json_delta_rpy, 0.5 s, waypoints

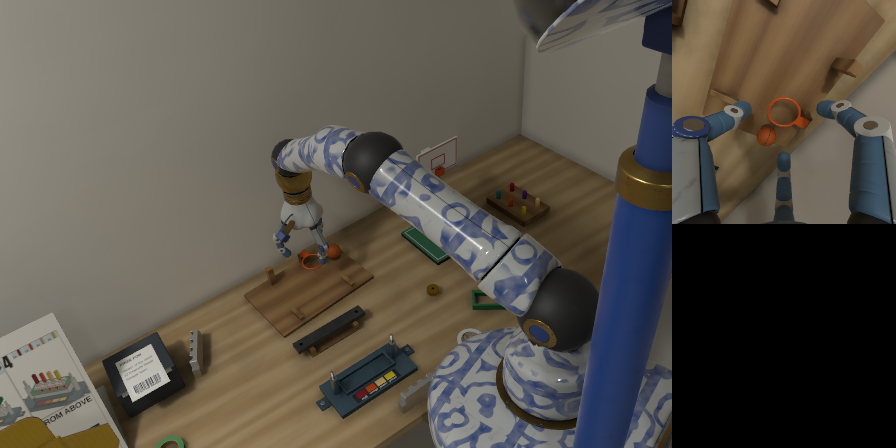R 674 -94 81, 4 -1 -100, 98 -21 4, 83, tips 0 -50 147, 43 25 147, -43 25 147. Base. Camera -156 571 1002, 57 -52 -63, -75 -64 -15

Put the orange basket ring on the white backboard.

{"arm": {"position": {"x": 1.0, "y": -0.4, "z": -10.6}, "rotation": {"roll": 0.0, "pitch": -0.3, "yaw": 0.0}, "thumb": {"thumb_x": 0.0, "thumb_y": -0.5, "thumb_z": 0.0}, "index": {"index_x": -0.4, "index_y": 0.8, "index_z": -0.1}, "middle": {"middle_x": -0.4, "middle_y": 0.1, "middle_z": 0.0}}}
